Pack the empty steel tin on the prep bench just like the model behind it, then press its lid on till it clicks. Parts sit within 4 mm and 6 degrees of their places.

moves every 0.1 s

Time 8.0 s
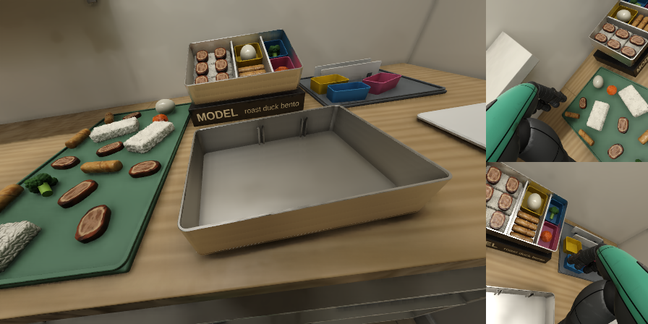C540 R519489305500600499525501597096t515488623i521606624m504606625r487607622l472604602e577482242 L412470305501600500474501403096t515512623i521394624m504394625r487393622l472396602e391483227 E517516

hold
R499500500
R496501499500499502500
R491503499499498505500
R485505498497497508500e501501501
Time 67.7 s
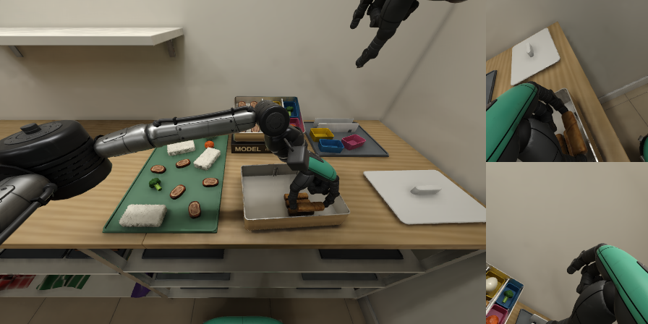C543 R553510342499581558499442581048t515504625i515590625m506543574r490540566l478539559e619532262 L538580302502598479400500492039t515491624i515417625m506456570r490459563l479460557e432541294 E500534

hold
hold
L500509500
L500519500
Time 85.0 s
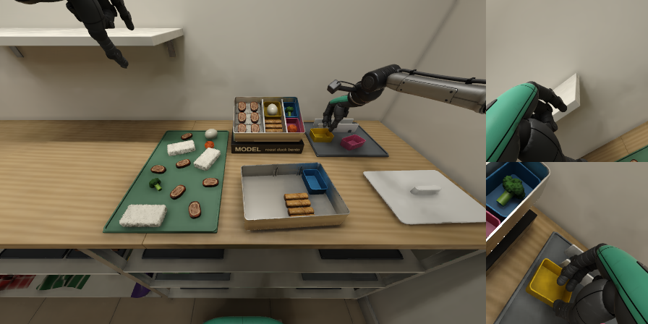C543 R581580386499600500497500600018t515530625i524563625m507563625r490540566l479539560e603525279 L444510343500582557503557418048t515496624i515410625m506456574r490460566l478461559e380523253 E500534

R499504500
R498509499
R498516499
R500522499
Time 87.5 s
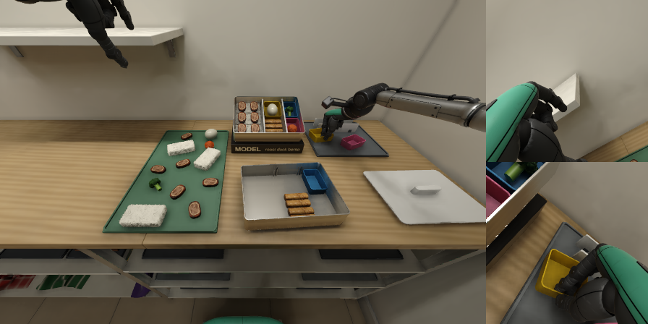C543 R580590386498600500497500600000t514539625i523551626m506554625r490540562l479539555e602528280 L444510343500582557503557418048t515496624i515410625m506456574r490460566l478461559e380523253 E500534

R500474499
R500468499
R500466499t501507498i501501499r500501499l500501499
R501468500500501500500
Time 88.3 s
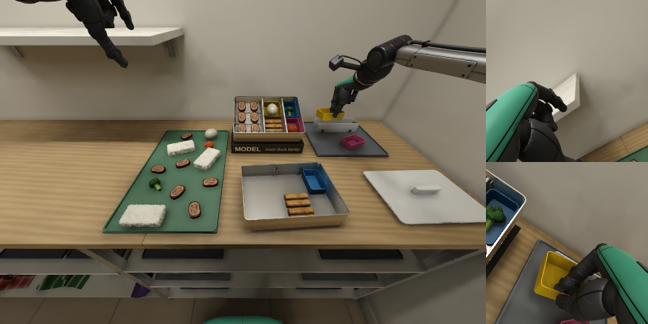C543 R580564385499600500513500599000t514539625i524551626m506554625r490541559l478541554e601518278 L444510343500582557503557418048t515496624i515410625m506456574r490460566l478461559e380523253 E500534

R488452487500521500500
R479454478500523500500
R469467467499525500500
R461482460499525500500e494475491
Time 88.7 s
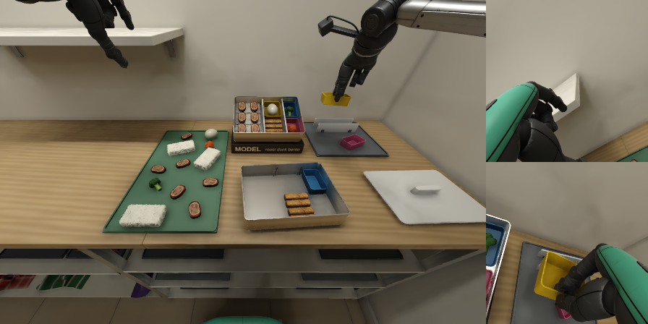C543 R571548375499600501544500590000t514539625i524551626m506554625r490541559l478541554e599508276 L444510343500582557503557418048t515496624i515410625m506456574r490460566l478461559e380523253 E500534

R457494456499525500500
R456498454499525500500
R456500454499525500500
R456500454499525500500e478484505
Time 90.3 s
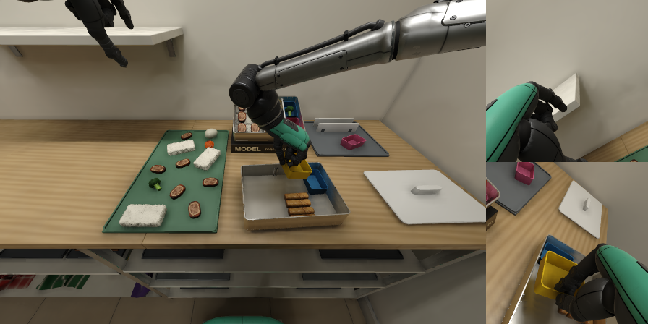C543 R529575329500600500600500496000t515539625i523551626m506555625r490542559l478541554e568498285 L444509343500582557503557418048t515496624i515410625m506456574r490460566l478461559e381522253 E500534

hold
hold
R500501500500502500500
R501502500500504500500
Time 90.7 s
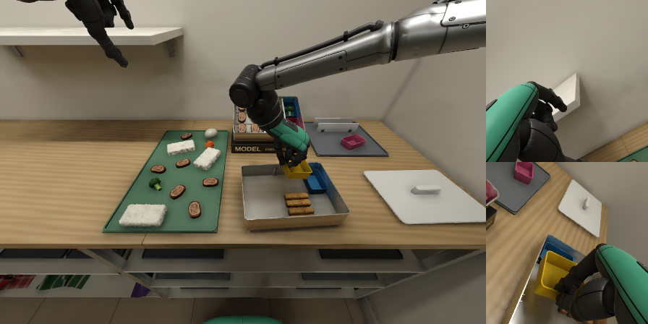C543 R529575329500600500600500494000t515539625i523551626m506555625r490542559l478541554e568498285 L444510343500582557503557418048t515496624i515410625m506456574r490460566l478461559e380523253 E500534

R501503499499505500500
R502506498499505501500
R501514498500504501500
R501523499
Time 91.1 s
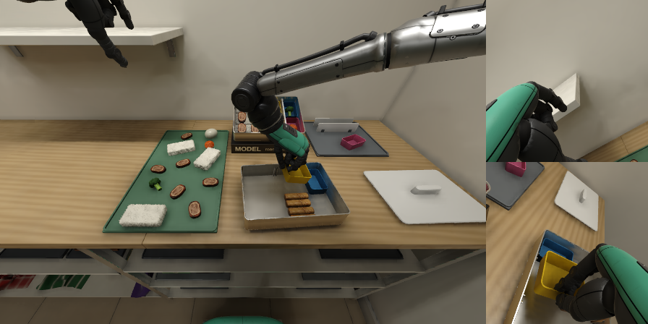C543 R529579328499600500599501488000t515539625i523551626m506555625r490542559l478541554e568500287 L444510343500582557503557418048t515496624i515410625m506456574r490460566l478461559e380523253 E500534

R500528500
R500528500
R500523500
R500516500e496505503
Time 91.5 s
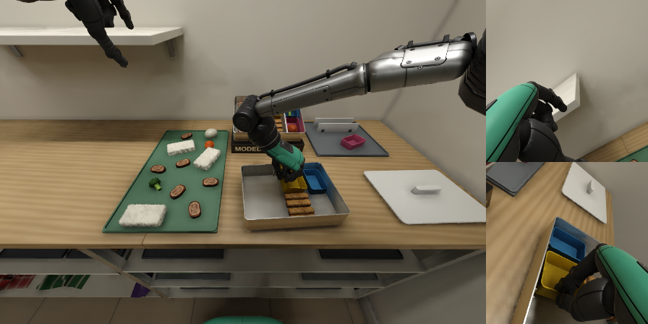C543 R529590328499600499599501488000t515539625i523551626m506555625r490542559l478541554e567505289 L444510343500582557503557418048t515496624i515410625m506456574r490460566l478461559e381522253 E500534

R499510501
R499506502
R499503501
Rt501505498i501505501
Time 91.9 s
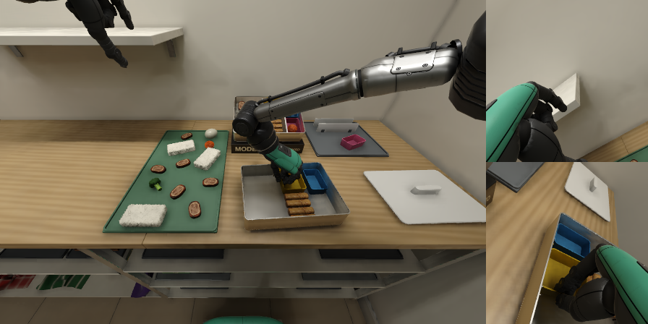C543 R529592329499600500599501488000t515539625i523551626m506555625r490542559l478541554e566506290 L444510343500582557503557418048t515496624i515410625m506456574r490460566l478461559e381523253 E500534

Rt500502500i500500501m500499500
Rt500499500m500501500
Rt500499500i500501500m500502500
Rt500498500m500503500
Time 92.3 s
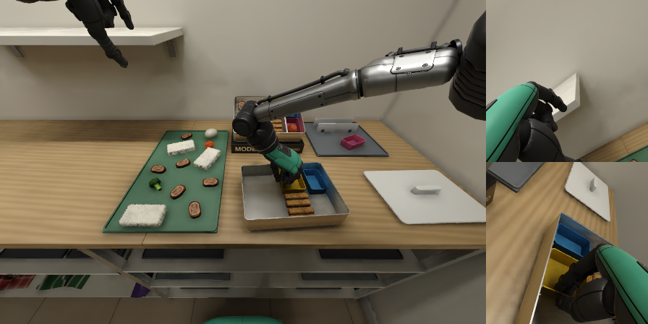C543 R529592329499600500599501488002t514538625i524552626m506556625r490542559l478541554e566506290 L444510343500582557503557418048t515496624i515410625m506456574r490460566l478461559e381523253 E500534

Rt500497500i500502501m500503500
Rt500495500i499506500m500505500r500500501l500500501
Rt501495500i500510500m500505500r500500502l501498503
Rt501497500i500510500m500503500l500499504
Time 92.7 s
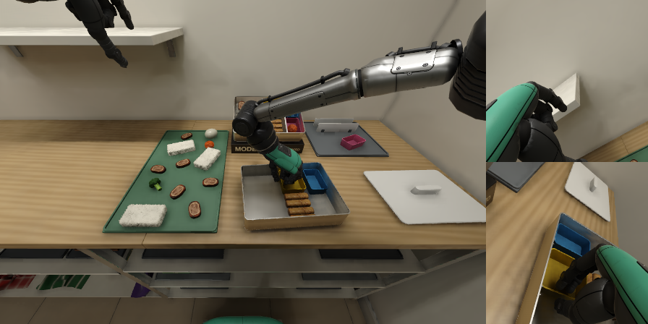C543 R529592329499600500599501488013t515533625i523559626m506562625r490542560l479540555e566506290 L444510343500582557503557418048t515496624i515410625m506456574r490460566l478461559e381523253 E500534

Ri501504499r500500502
Rr500500502l500499502
Rl501500502
Rr500500502
Rr500500502l501500501
hold
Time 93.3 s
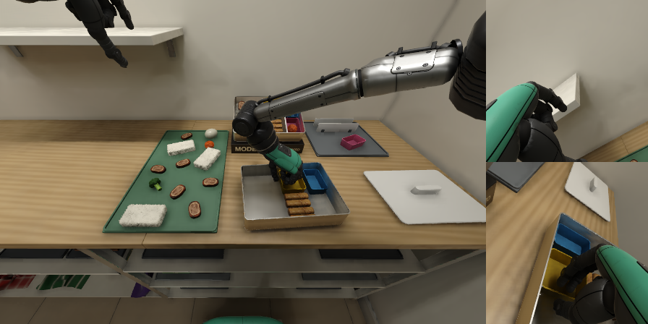C543 R529592329499600500599501488015t515532625i524561625m506562625r490542564l479539559e566506290 L444510343500582557503557418048t515496624i515410625m506456574r490460566l478461559e381523253 E500534

Rr500499502
hold
R500499500
R500495500500500499500r500499501
R500489500
R500482500
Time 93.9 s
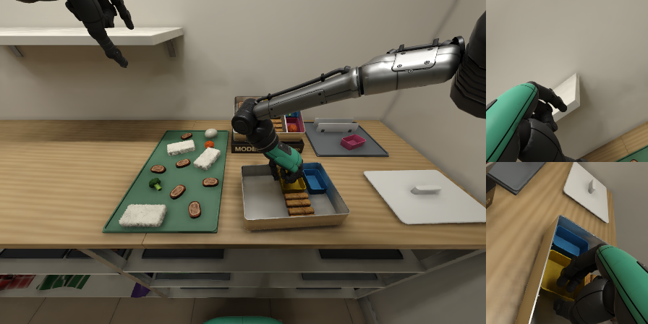C543 R529590329500600500599500488015t515532625i524561625m506562625r490540566l479539559e566505290 L444510343500582557503557418048t515496624i515410625m506456574r490460566l478461559e380523253 E500534

R500478500
R499476499
R500476500500499499500t500498500i500502500m500501500
R500475500500495499500
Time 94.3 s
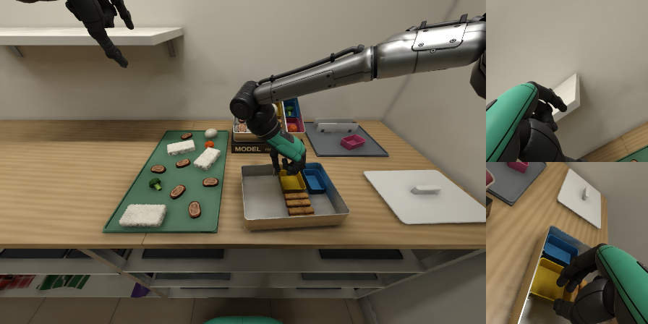C543 R529581329501600500599499488015t515532625i524561625m506562625r490540566l479539559e567502288 L444510343500582557503557418048t515496624i515410625m506456574r490460566l478461559e380523253 E500534

R500471500500489500500e505483490
R501462500500483500500e509478485
R504454502500479500500e515477481
R516452508500475500500e525481479
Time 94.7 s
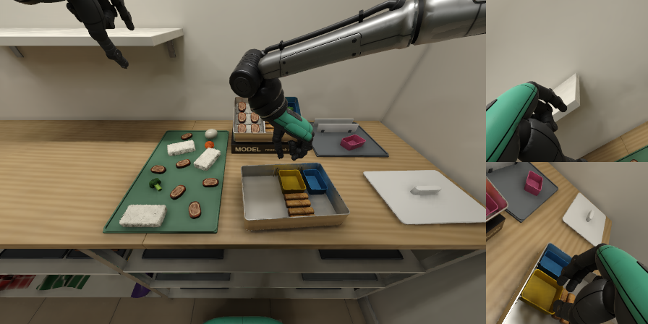C543 R529566330500600500599500510018t515530625i524563625m506563625r490540566l479539559e571494282 L444510343500582557503557418048t515496624i515410625m506456574r490460566l478461559e381523253 E500534

R529455516500473500500e535485476
R543469524500472500500e543495477
R552484528500471500500e548505478
R556495530500471499500
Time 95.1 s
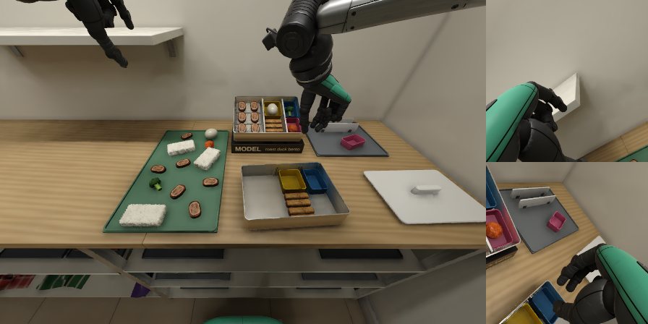C543 R545553339500600500588500548018t515530625i524563625m506563625r490540566l479539559e588491273 L444510343501582557503557418048t515496624i515410625m506456574r490460566l478461559e381523253 E500534

R556499530500471499500e550525482
R556501531500471500500
R557501531500471500500
R557501531501471500500
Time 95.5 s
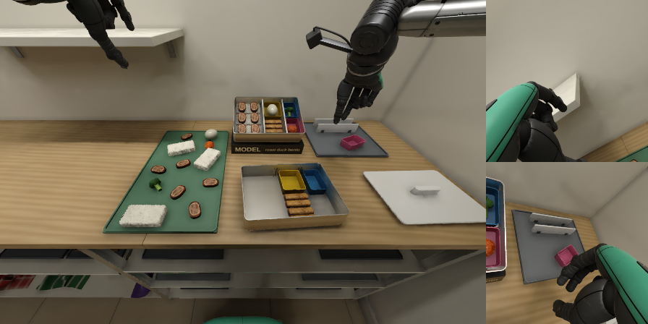C542 R567552352500600499561500579018t515530625i524563625m506563625r490540566l479539559e607502265 L444510343500582557503557418048t515496624i515410625m506456574r490460566l478461559e380523253 E500534

R556501530501471500500
R556501531501471500500e518520488
R556502531500471500500
R555506531500472500500
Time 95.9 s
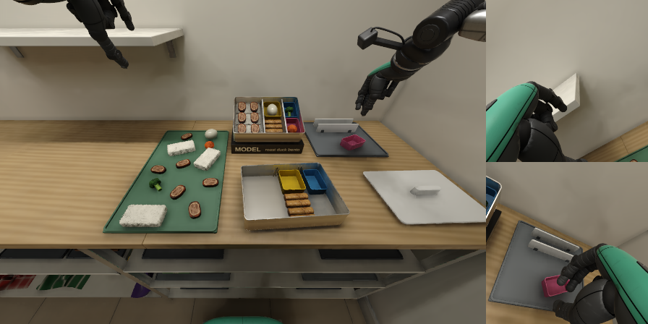C543 R590552365500600500524500597018t515530625i524563625m506563625r490540566l479539559e614510261 L444510343500582557503557418048t515496624i515410625m506456574r490460566l478461559e380523253 E500534

R552514529501472501500
R543530524501471501500
R531544518501472500500
R517550511501475500500
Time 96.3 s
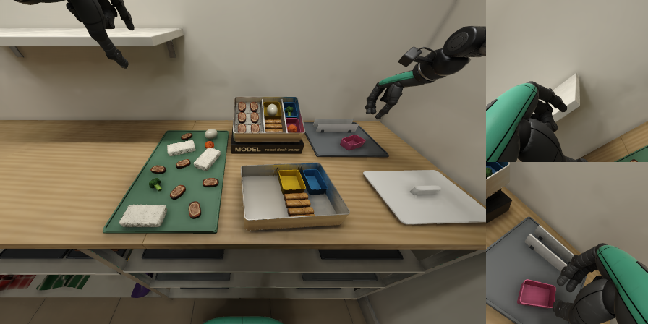C543 R608563375500600499484500599018t515530625i524563625m506563625r490540566l479539559e613520268 L444510343500582557503557418048t515496624i515410625m506456574r490460566l478461559e380523253 E500534

R507546505501478500500
R501536501500483500500e494517511
R499526500500488500500e494510508
R499513500
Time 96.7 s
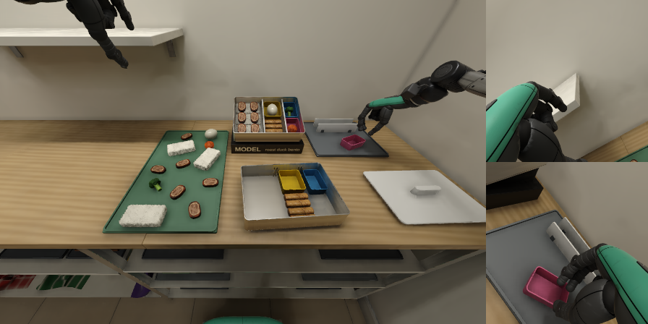C543 R610579376499600499460500592018t515530625i524563625m506563625r490540566l479539559e610528272 L444510343500582557503557418048t515496624i515410625m506456574r490460566l478461559e380523253 E500534

R499505500500498500500
hold
hold
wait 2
R501505499501500501500
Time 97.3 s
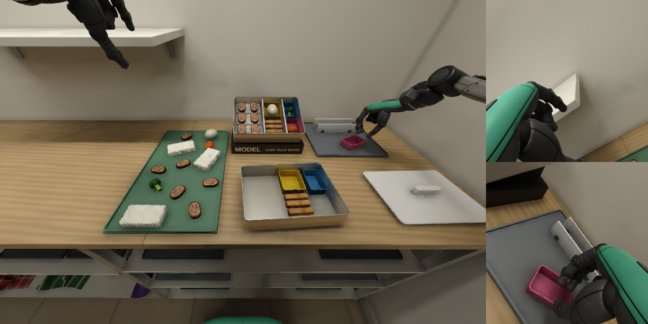C542 R609580376499600499458500591018t515530625i524563625m506563625r490540566l479539559e610528273 L444510343500582557503557418048t515496624i515410625m506456574r490460566l478461559e380523253 E500534

R501512498
R500520498
R499523499
R500521500
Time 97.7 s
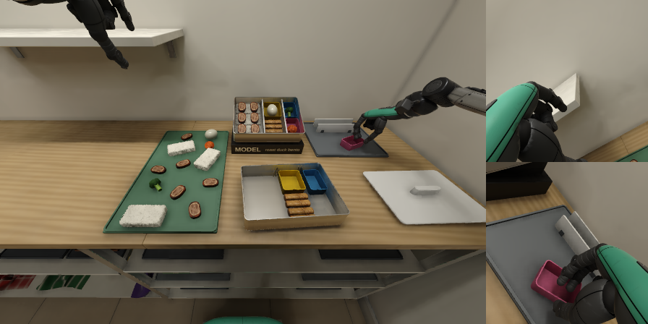C542 R609587376498600500458499591018t515530625i524563625m506563625r490540566l479539559e611531272 L444510343500582557503557418048t515496624i515410625m506456574r490460566l478461559e380523253 E500534

R500516500
R500508500
hold
hold
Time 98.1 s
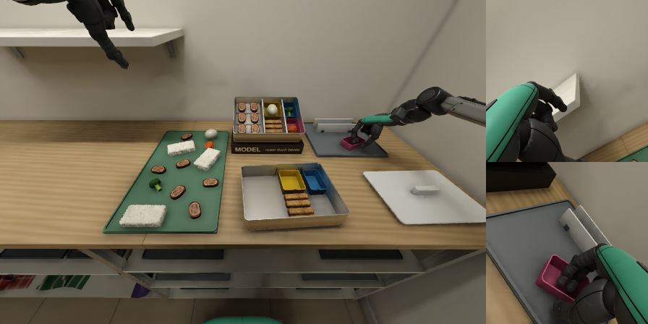C542 R610591376498600500458499591018t515530625i524563625m506563625r490540566l479539559e611533273 L444510343500582557503557418048t515496624i515410625m506456574r490460566l478461559e380523253 E500534

hold
Rt500507500i500495500m500495500
hold
Rt500507500i500495500m500495500
Rt500506500i500495500m500495500
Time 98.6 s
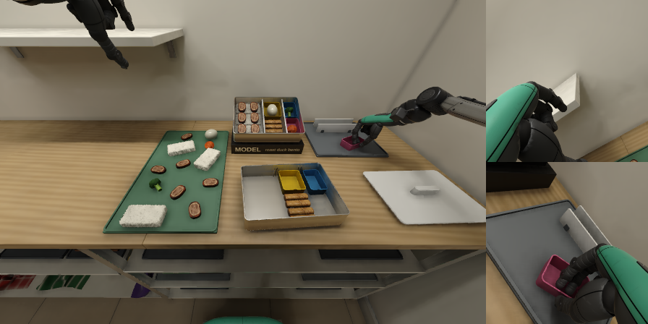C542 R609591376498600500458499591006t515537625i524558625m506558626r490540566l479539559e611533273 L444510343500582557503557418048t515496624i515410625m506456574r490460566l478461559e380523253 E500534

Rt500506500i500495500m500495500
Rt500505500i500495500m500495500
Rt500503499m500499499
Rt500507497i499498499m500498498r500500499l500500499
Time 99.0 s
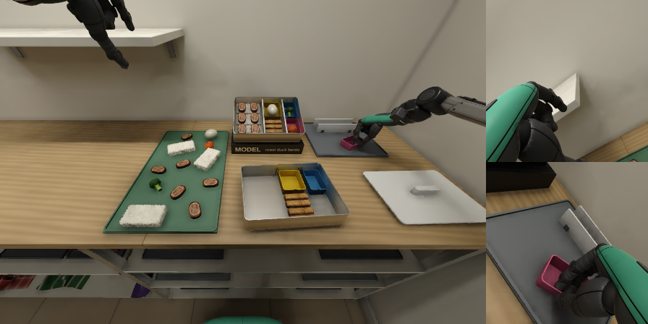C542 R610591376498600500458499591000t515540625i524554626m506555626r490540566l479539559e611533273 L444510343500582557503557418048t515496624i515410625m506456574r490460566l478461559e380523253 E500534

Rt501508497m500498498r500500497l500500497
Ri499497499m500496499
Ri499497499r500500497
R500496499r500500497l500501498
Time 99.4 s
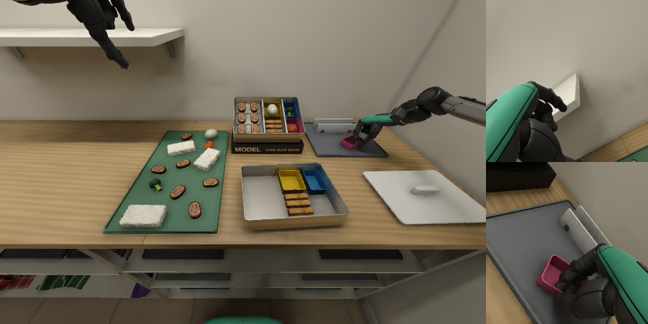C542 R609591376498600500458499591000t515541625i524554626m506554626r490540563l479539556e611533273 L444510343500582557503557418048t515496624i515410625m506456574r490460566l478461559e380523253 E500534

R500490499
R500481500
R500472500r500501498l500501498
R500468499
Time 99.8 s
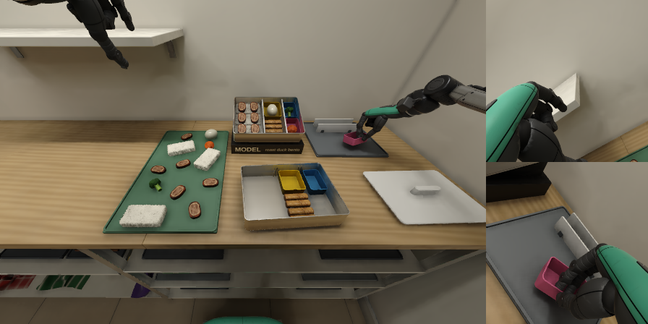C542 R609583376498600500458499591000t515541625i524555626m506554626r490540560l478541554e611531272 L444510343500582557503557418048t515496624i515410625m506456574r490460566l478461559e380523253 E500534

R500468499499500499500e498485501
R498474497499503499500e501484498
R494479494499508500500
R488484486500514500500
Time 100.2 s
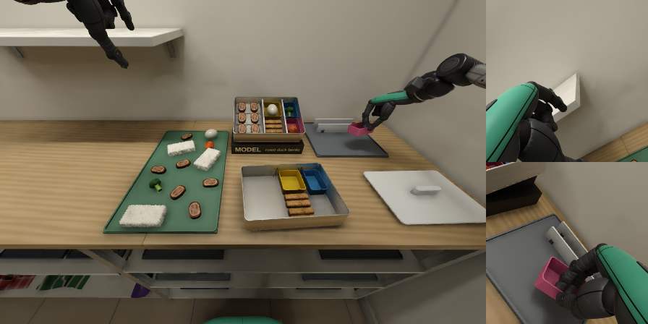C543 R608573374499600499465501594000t515541625i524555626m506554626r490541559l478541553e612525270 L444510343500582557503557418048t515496624i515410625m506456574r490460566l478461559e381523253 E500534

R481490478500519500500
R474493471500523500500
R469496467500527500500
R466498465500529500500
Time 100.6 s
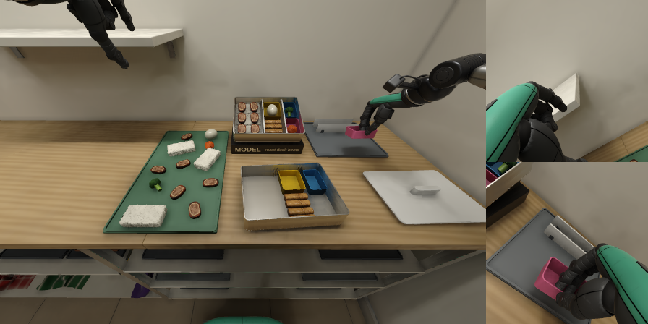C542 R597570362500600500498500600000t515541625i524555626m506554626r490541559l478541553e620521257 L444510343500582557503557418048t515496624i515410625m506456574r490460566l478461559e380523253 E500534

R466499464500530500500
R466500464500530500500
R466500464500529500500
R466500464499529500500
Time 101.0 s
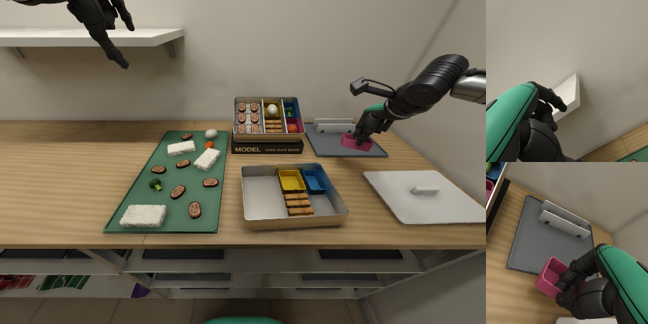C542 R584570347500600501539499592000t515541625i524555626m506554626r490541559l478541553e623521251 L444510343500582557503557418048t515496624i515410625m506456574r490460566l478461559e380523253 E500534

R466500464499530500500
R466500464499530500500
R466500464498529500500
R466500464498529500500
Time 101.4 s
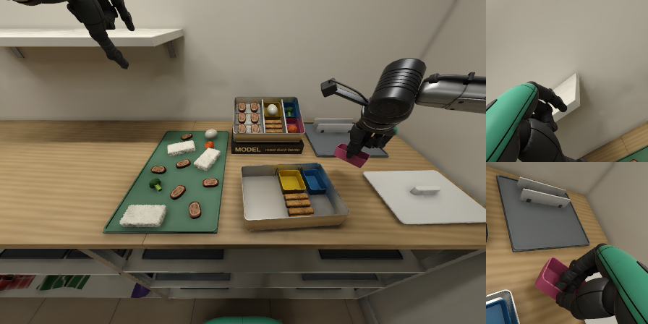C542 R571570332500600501573499569000t515541625i524555626m506554626r490541559l478541553e619516257 L444510343500582557503557418048t515496624i515410625m506456574r490460566l478461559e380523253 E500534

R465500464498530500500e476478527
R465501463498530500500e472478528
R466501464498529500500e470480527
R468504466498527500500e469479523
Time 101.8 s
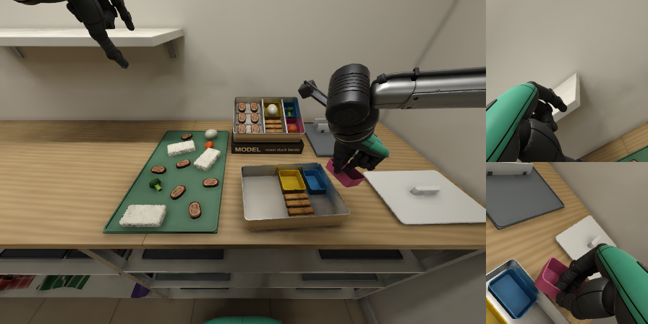C542 R557570317500600501594499534000t515541625i524555626m506554626r490541559l478541553e609508267 L444510343500582557503557418048t515496624i515410625m506456574r490460566l478461559e381523253 E500534

R472506470499524500500e470478518
R479509477499520500500e473482514
R486511485498515501500e479486509
R492510492498510501500e486491506
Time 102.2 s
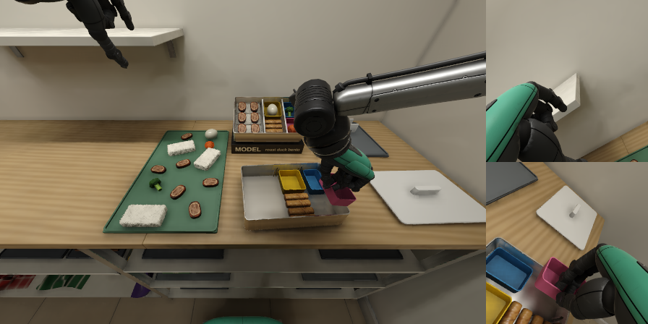C543 R550574308500600501600500508000t515541625i524555626m506554626r490541559l478541553e598500273 L444510343500582557503557418048t515496624i515410625m506456574r490460566l478461559e381522253 E500534

Re493496503
R499501499
hold
hold
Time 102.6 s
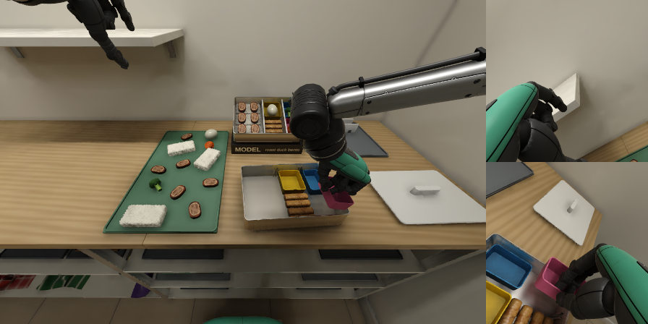C542 R549575308500600500600500506000t515541625i524555626m506554626r490541559l478541553e596500274 L444510343500582557503557418048t515496624i515410625m506456574r490460566l478461559e380523253 E500534

R500502502499497500500
R500507503500496500500
R500515502500497500500
R500522500
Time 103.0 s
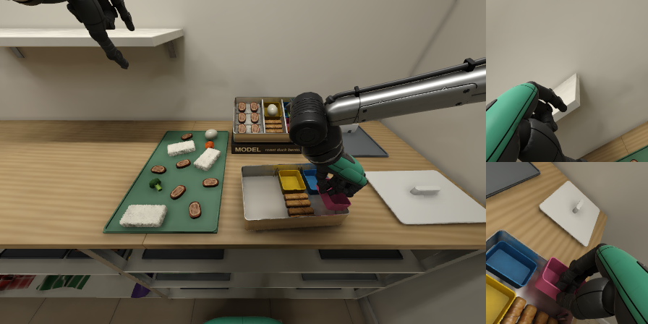C542 R549580309500600500599500510000t515541625i524555626m506554626r490541559l478541553e596501275 L444510343500582557503557418048t515496624i515410625m506456574r490460566l478461559e380523253 E500534

R500526500
R501526500
R500521499t500506499m500496498r499501500
R500515499
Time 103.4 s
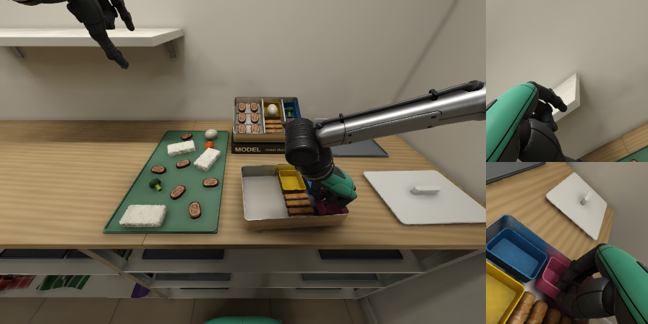C543 R549589309500600500599500510000t515541625i524555626m507554626r490541559l478541553e595505278 L444510343500582557503557418048t515496624i515410625m506456574r490460566l478461559e380523253 E500534

R500509499e496502503
R500506499e498499501
hold
Rt500505498i500498499m499497498
